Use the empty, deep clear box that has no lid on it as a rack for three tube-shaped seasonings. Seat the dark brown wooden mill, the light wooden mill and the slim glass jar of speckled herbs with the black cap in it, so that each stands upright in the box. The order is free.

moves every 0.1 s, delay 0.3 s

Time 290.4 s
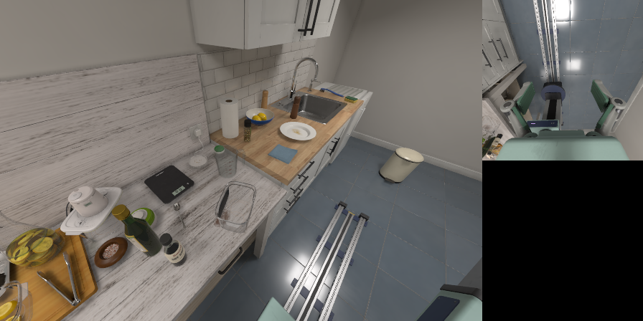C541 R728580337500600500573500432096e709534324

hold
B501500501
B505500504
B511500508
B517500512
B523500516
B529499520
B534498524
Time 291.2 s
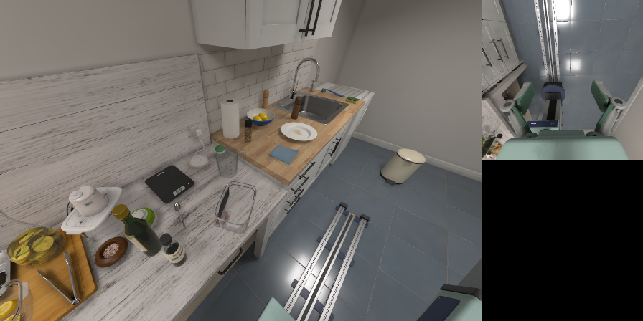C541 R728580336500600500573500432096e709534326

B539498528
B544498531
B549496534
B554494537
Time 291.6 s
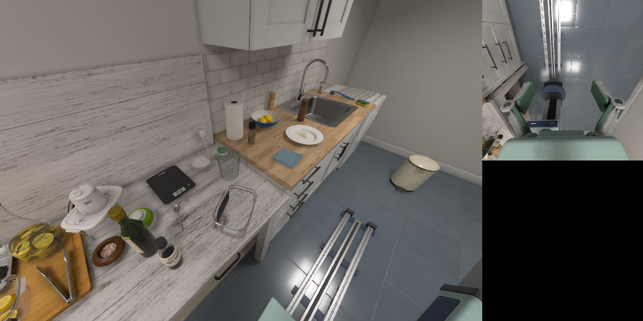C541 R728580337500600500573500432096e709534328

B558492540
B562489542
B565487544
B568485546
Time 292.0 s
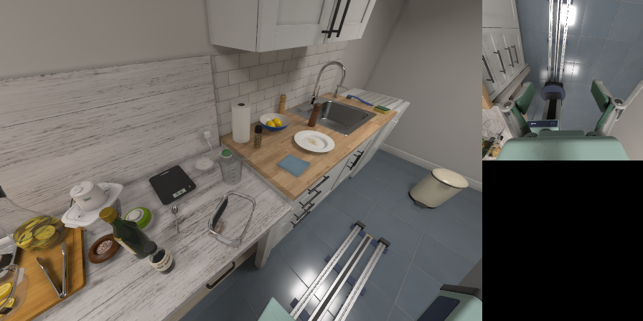C541 R728580337500600500573500432096e710534329

B570482548
B572478550
B573475550
B573473551
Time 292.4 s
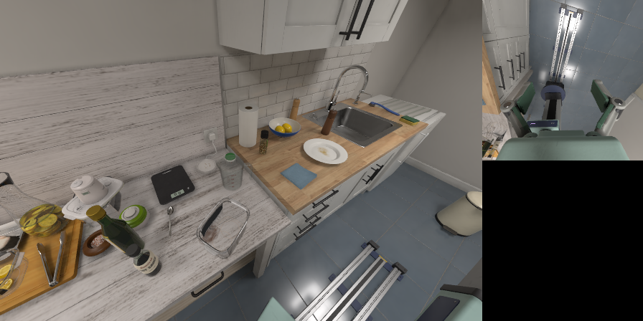C541 R728580337500600500573500432096e711534329

B572470551
B570467551
B568465550
B566464549
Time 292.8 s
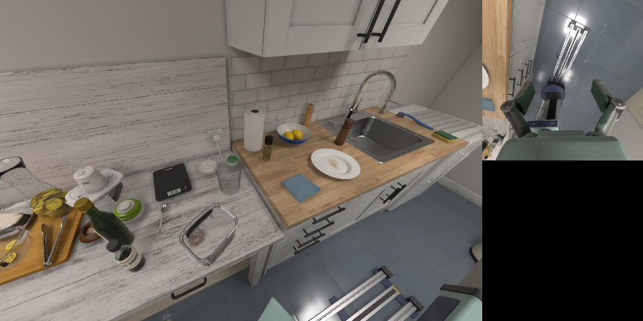C541 R728580337500600500573500432096e711534329

B563463548
B559461547
B555461545
B551462543
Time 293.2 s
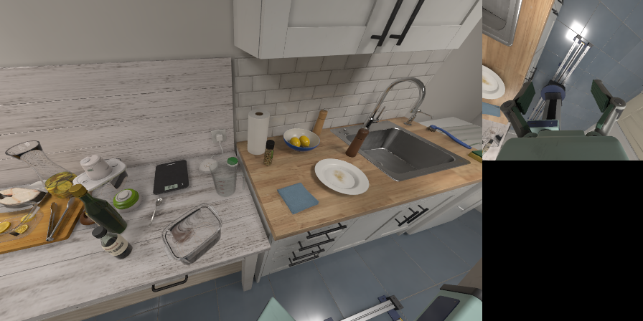C541 R728580337500600500573500432096e711534328

B546463540
B542464538
B538466535
B533468532
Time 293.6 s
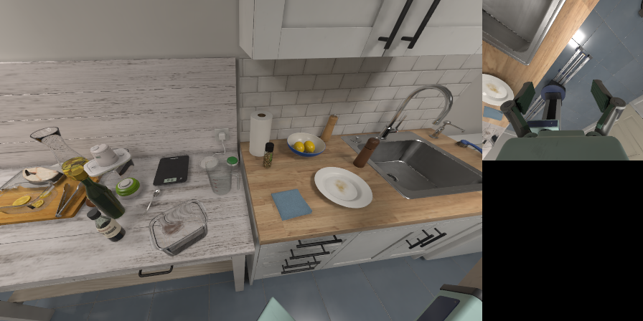C541 R728580337500600500573500432096e710534327

B528471528
B524474525
B520478521
B516482517
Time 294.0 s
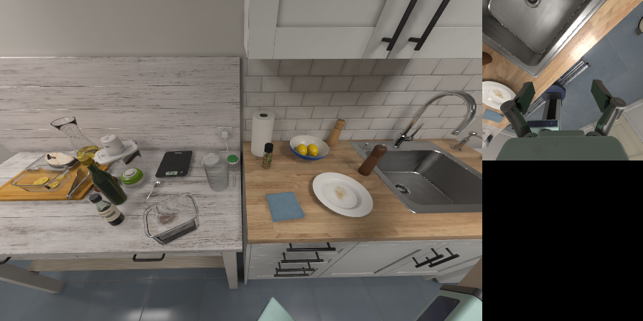C541 R728580337500600500573500432096e710534326

B512486513
B508490509
B505495505
hold
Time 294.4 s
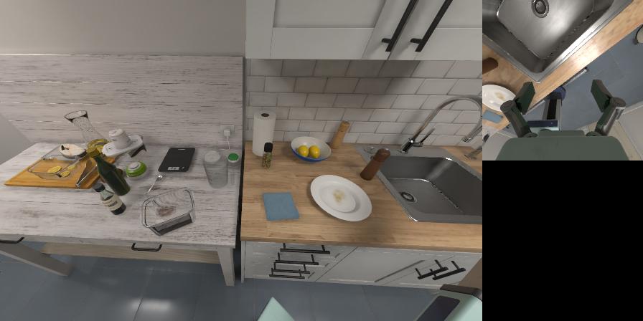C541 R728580337500600500573500432096e709534325

hold
hold
hold
hold
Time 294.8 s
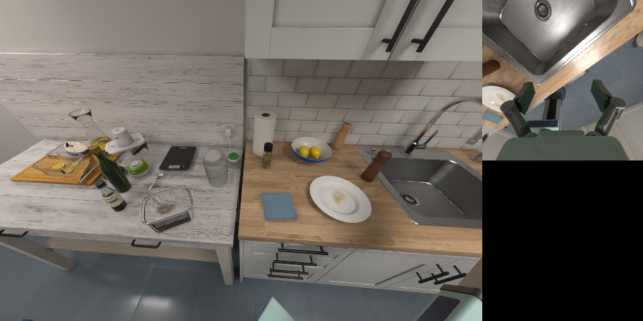C541 R728580337500600500573500432096e709534324

R492502504
R483505509501499499496
R467509517503498498500
R454512523504497497493
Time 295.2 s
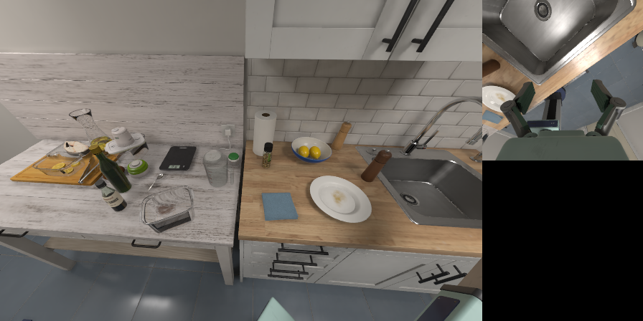C541 R728580337500600500573500432096e709534324

R443515528505496496500
R438517530505495496497
R436518532506495496500
R435518533506495496500
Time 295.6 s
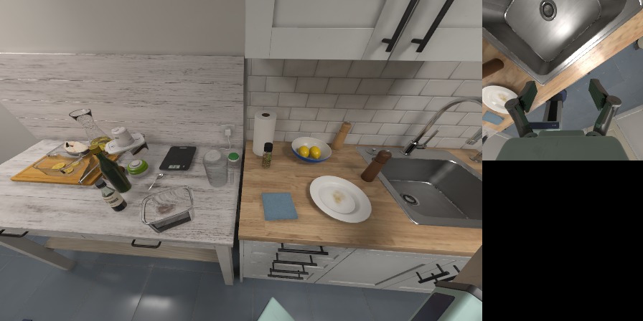C541 R718583342502600503574500433089e696537327

R435517533506496496500
R434517533506496496500
R434517533506496496500
R434518533506495496500
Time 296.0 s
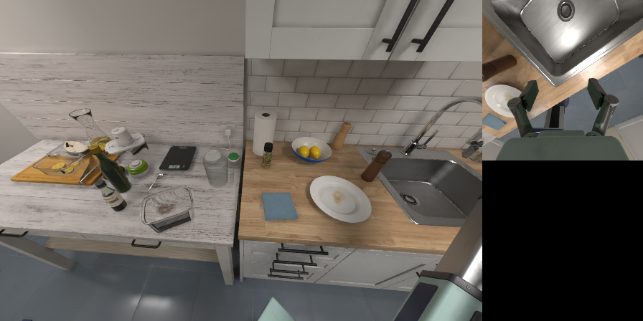C541 R698589352507599509578501437086e675543332

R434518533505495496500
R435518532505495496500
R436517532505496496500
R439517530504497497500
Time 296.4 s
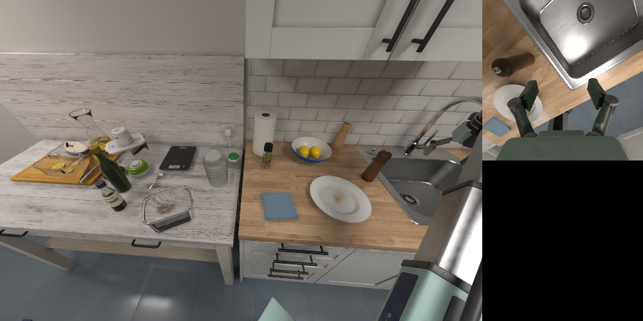C541 R678594362511598515581500441086e654550337

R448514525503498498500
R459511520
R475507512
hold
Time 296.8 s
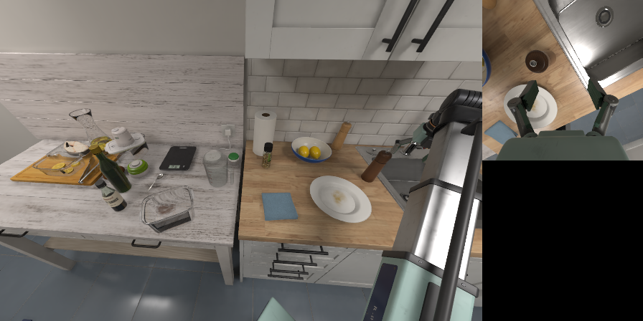C541 R658599372514597520583499444086e635555343

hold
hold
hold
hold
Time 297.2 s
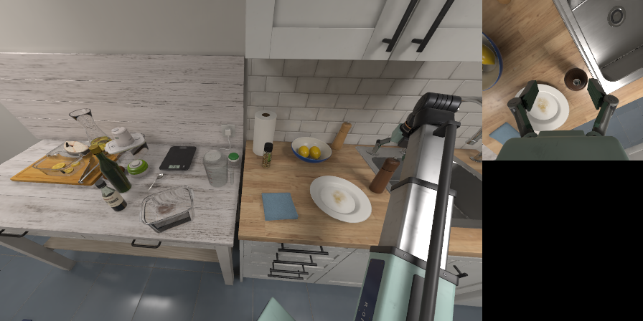C541 R650602376515597521583500445086e629557345

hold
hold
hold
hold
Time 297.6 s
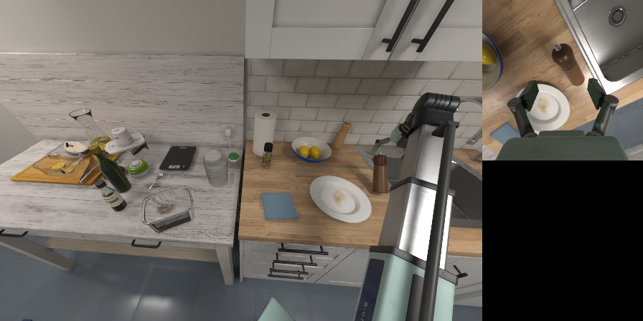C541 R650602376514597521583500445086e629557345

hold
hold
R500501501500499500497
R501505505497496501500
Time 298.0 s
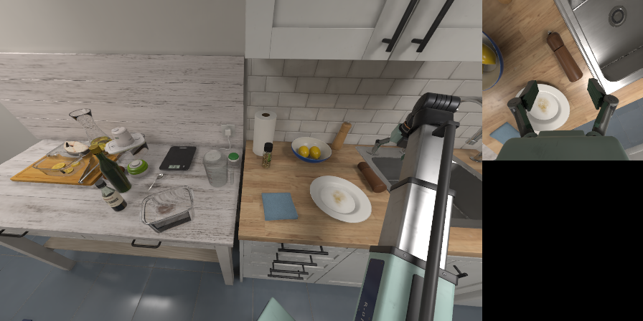C541 R650602376514597521583500445086e629557345

R504511511494493502492
R506518518491488503500
R509524522489485504496
R509527525487483505500
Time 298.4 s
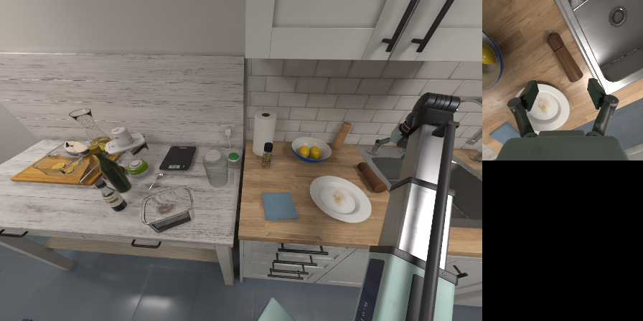C541 R650602377514597521584499446083e630558347

R510528526486482505500
R510528526486482505500
R510528526486482505500
R511528525486482505500
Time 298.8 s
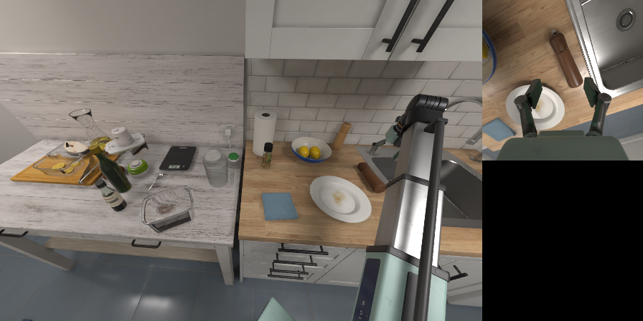C541 R653609383507599511592498460074e637563360

R511528525487482504500
R510526524489485504500
R508522521491488503500
R505515514
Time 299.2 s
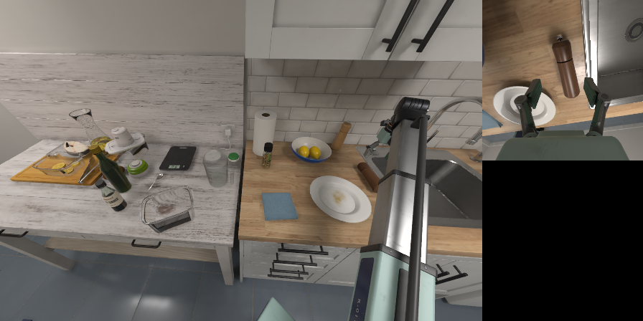C541 R656618391501600496598498480074e644570375

R503508508497496501500
hold
hold
hold
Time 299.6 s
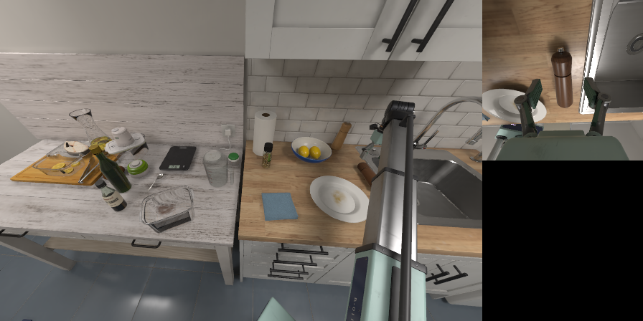C541 R658625397499599487600500492074e647575384

hold
R500507499
R499515498
R499527496
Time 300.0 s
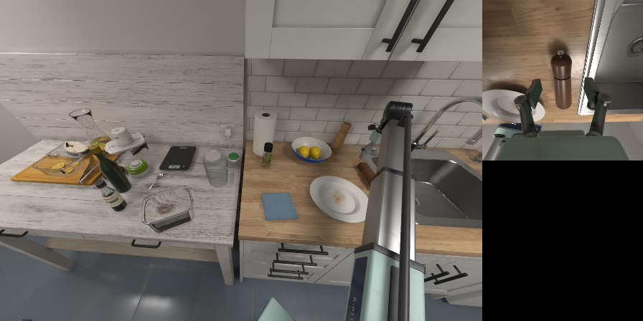C541 R658625398499599486600500493074e647575385

R499535496
R499537496
R499535498500500500497
R499529499
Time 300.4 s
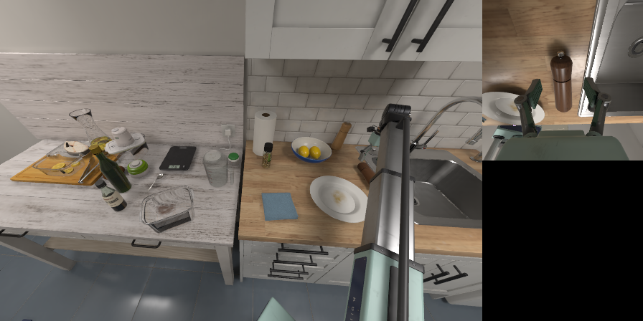C541 R658630397499599486600500493074e647581384

R500522499
R500514500
hold
hold
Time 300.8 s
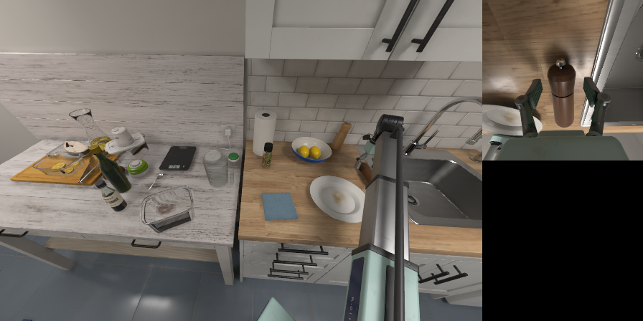C541 R658641397499599486600500493071e646590383

hold
R500500500500500500460
R500500500500500500460
R500500500500500500460
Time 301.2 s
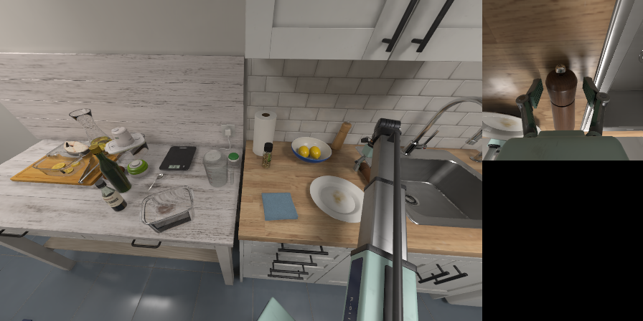C541 R658644397499599486600500493071e646591383

R500500500500500500460
R500500500500500500490
R500500500500500500490
R500497500500500500490
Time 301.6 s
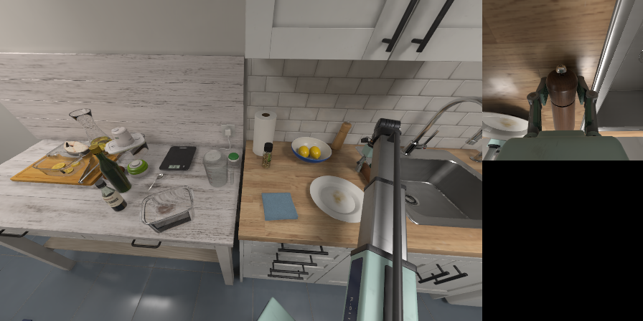C541 R658643397499599486600500493046e646591383

R500492500
R500483500
R500473500
R500469500
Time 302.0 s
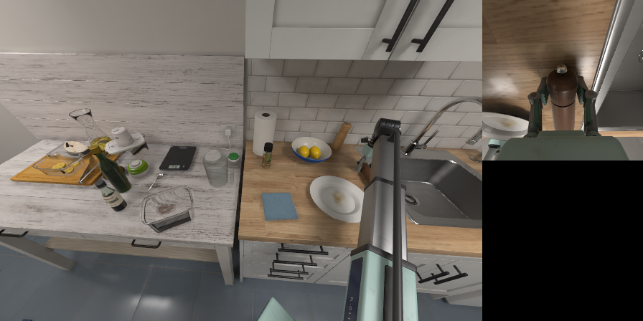C541 R658643397499599486600500493046e646591383

R500470500
R500476500
hold
hold
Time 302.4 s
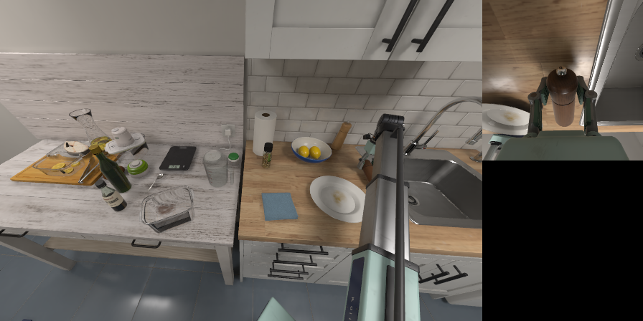C541 R658636397499599486600500493046e646583383

hold
hold
R500492495501500500500
R500485489502500499500
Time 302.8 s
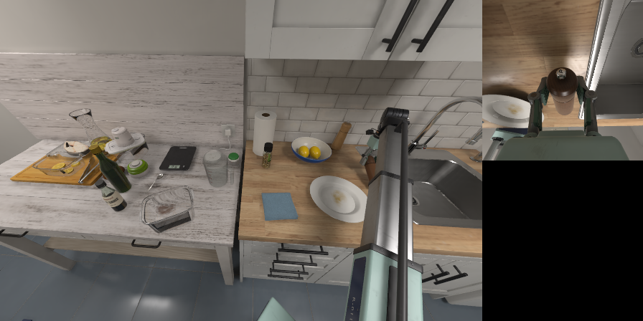C541 R658631396499599486600500493046e646580383

R499478481503500499500
R499474475504500499500
R498474470505500500500
R498475467505500500500
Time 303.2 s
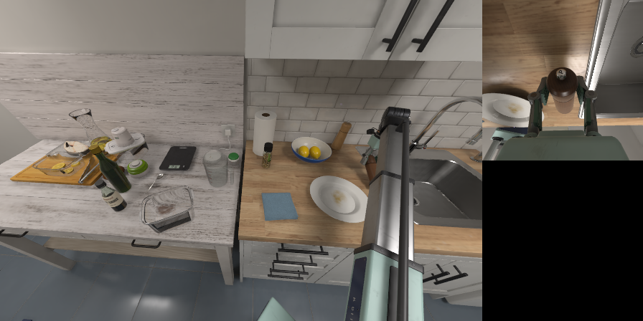C541 R658629395499599487600500493046e646577380

R498476465505500500500
R498477466505500500500
R498473471506500500500
R498469476506500500500
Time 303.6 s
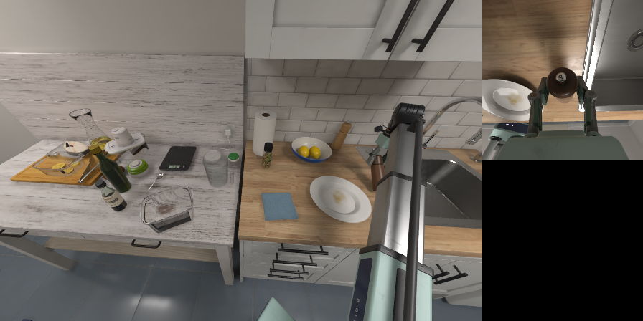C541 R657621386499600493600500493046e645570368

R499467484506500499500
R499468490505500499500
R500477496
R500487498
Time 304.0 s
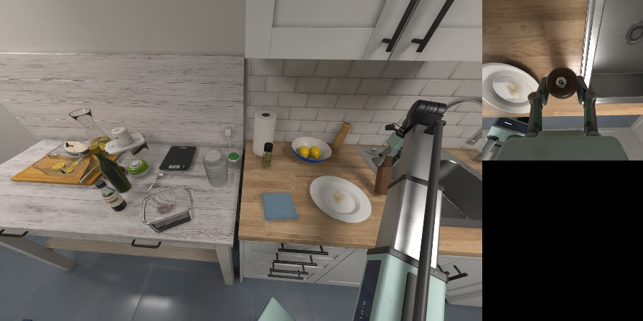C541 R657612377500600500600500493046e644563357

hold
hold
hold
R492497498
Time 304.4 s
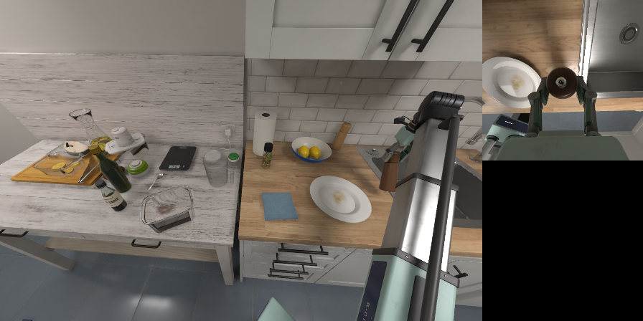C541 R657606375500600503600500493046e643558354

R481495497
R464491493501498501500
R450488491503496501500
R438487488505493502500
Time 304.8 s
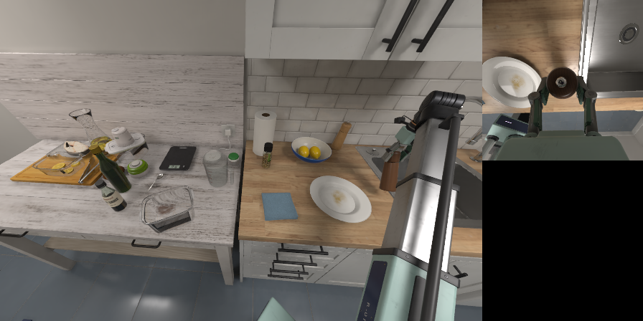C541 R656605375500600503600500493046e641558354

R432487487506491503500
R428488487506490503500
R428488486506490503500
R427490486506490503500
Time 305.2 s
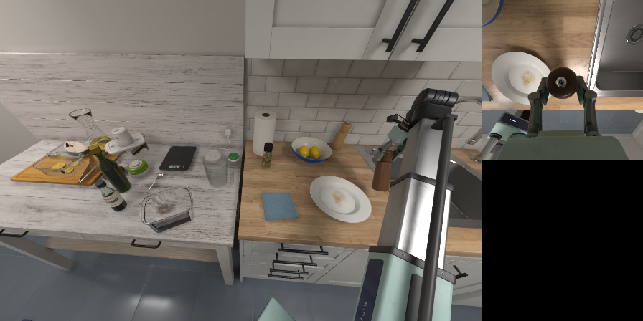C541 R641602372499600507600501497046e627555348

R427491486507490503500
R427492486507490503500
R426493486507490503500
R426493486507490503500
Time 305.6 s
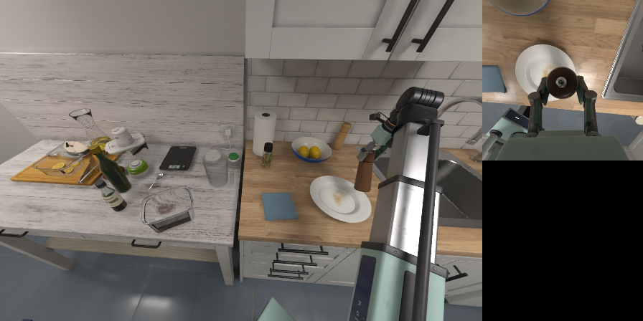C541 R618599368495599513600503508046e608554340

R426495486506490503500
R426495486506490503500
R427496486506490504500
R427496486507490504500
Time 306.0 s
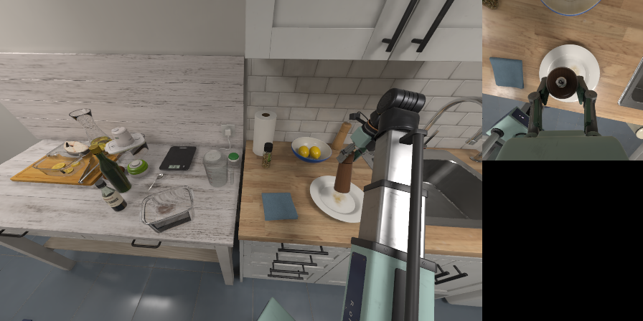C541 R595596364491598520598505519046e590553331

R427496485507490504500
R426497486507490503500
R426498486507490503500
R426498486507490503500
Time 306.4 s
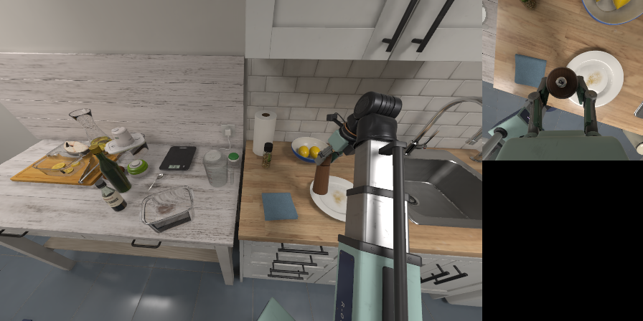C541 R572595360486596526595506530046e573554324

R427498486507490503500
R426498485507490503500
R426498486507489503500
R426498486506489503500
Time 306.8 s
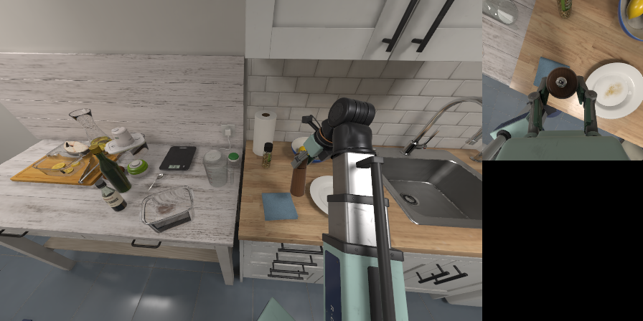C541 R549595355480593531591506540046e556556316

R426498486506489504500
R426498486506490504500
R426498486507490504500
R426498486507490503500
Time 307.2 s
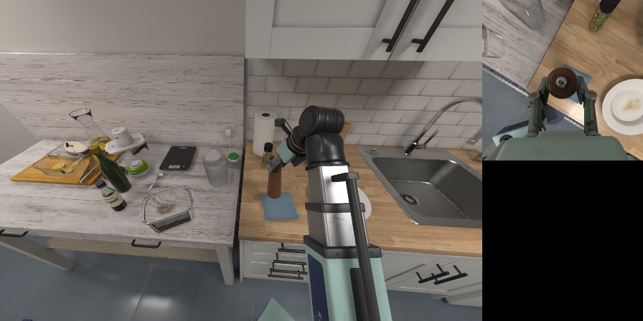C541 R526594351474590535586505551046e540558310

R426497486507490503500
R426497486507490503500
R426497486507490503500
R426497486505492503500
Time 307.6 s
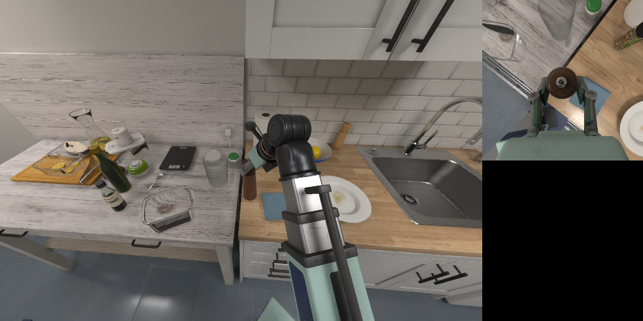C541 R503594347467586538580504560046e524559305

R427496487503494502500
R427495487
R427495487
R428495486
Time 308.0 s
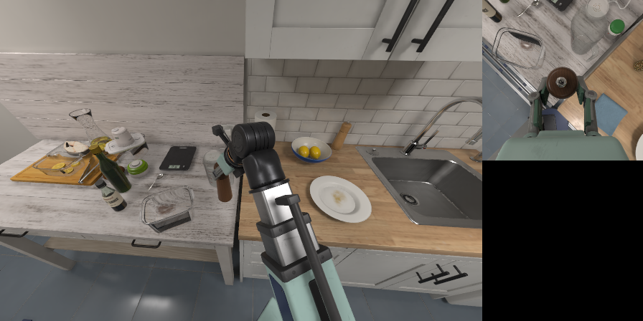C541 R480593342461583541574501568046e508560300

R431496487
R442497489
R455498491
R472498494
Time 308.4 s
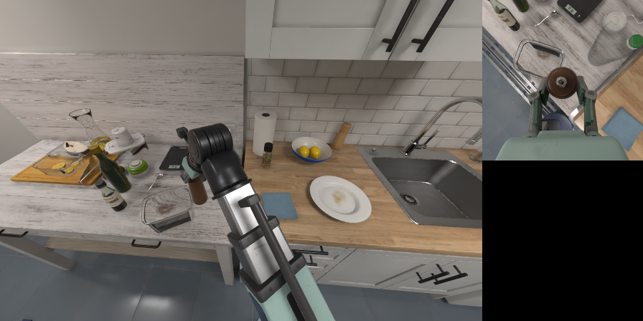C541 R457592338460582540572501569046e489559298

hold
hold
hold
hold
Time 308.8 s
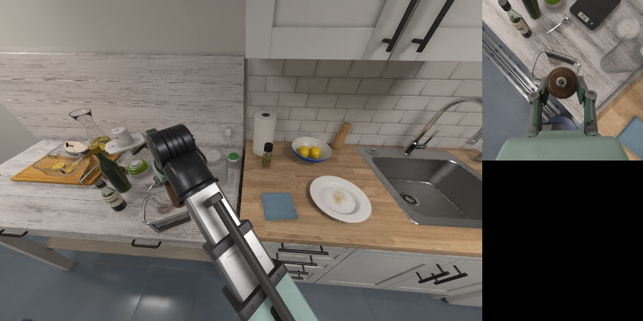C541 R443591336460582540572501569046e479558297

R492501499501500500500
R482502497
R469504494
R459506492
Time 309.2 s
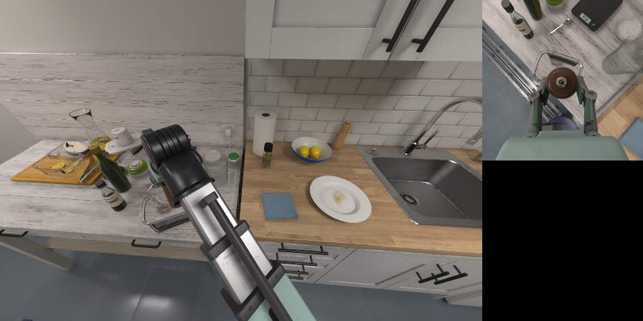C541 R442591335460582540572502569046e479558297

R454508492
R453510492499500500500
R464520494
R478531496
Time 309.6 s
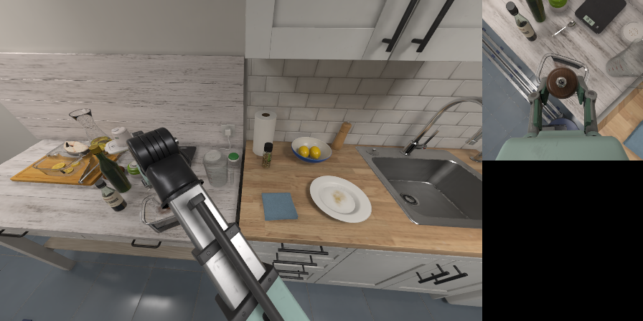C541 R433593334460582541572501569046e469559295

R490539498
R497543498
R499544499
R500543499
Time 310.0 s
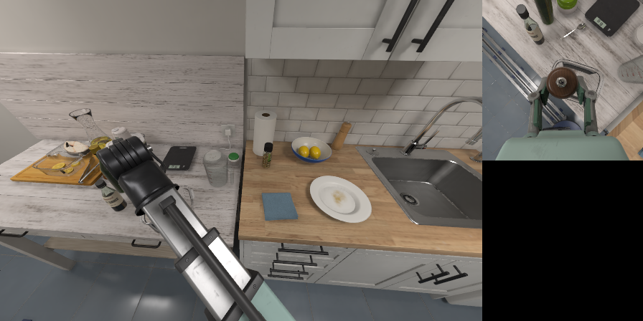C541 R422599332460582540572501569046e461566295

R501540499
R501536499
R501529500
R500524500
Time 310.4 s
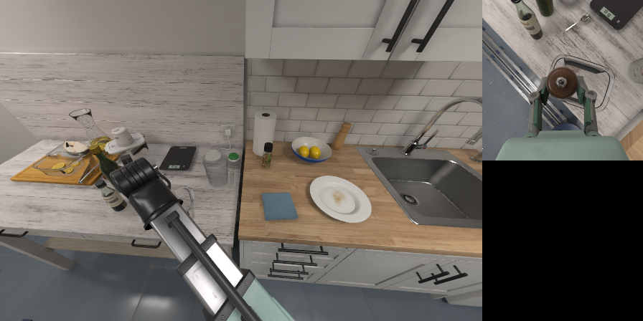C541 R421613332460582540572501569046e462577294

R500519500
R500516500
R501511499
hold
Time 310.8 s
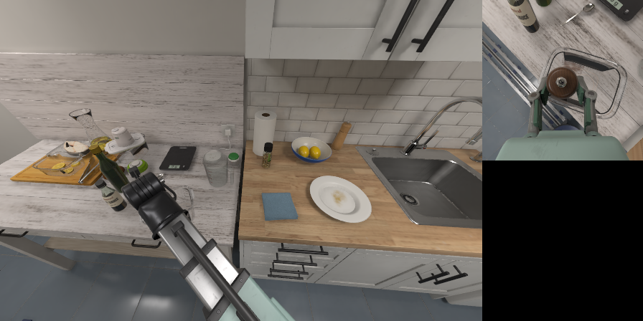C541 R422623332460582540572501569046e462585293

R500504500
hold
hold
R499504501500500499518
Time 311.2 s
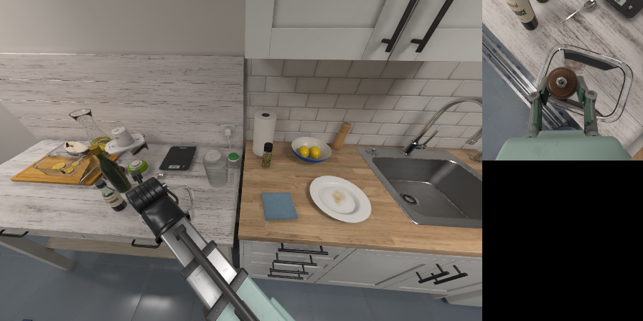C541 R422625332459582541572501569046e462587293

hold
hold
R500501500
hold
